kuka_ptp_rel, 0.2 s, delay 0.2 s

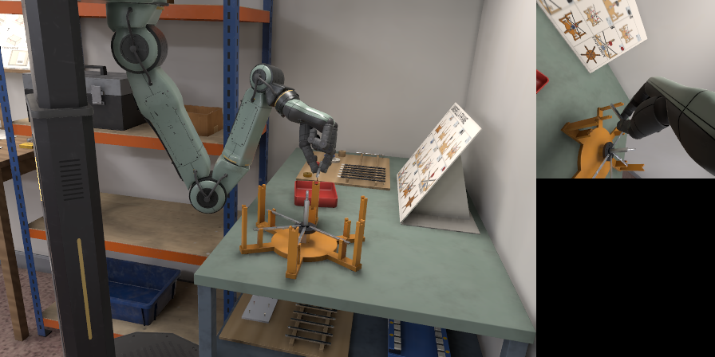R joints 28 18 142 -37 -111 -20, 409 -321 161, -21 -45 -87, 71 -68 18, 0, tips 21 46 149, 22 66 150, 8 54 75, -13 51 67. Torso joints 539. Base. Camera -207 -1142 470, 47 82 -32, 87 -49 3

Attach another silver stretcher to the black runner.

PTP_REL {A1 1.77, A2 -4.45, A3 -1.40, A4 2.22, A5 4.42, A6 2.55}
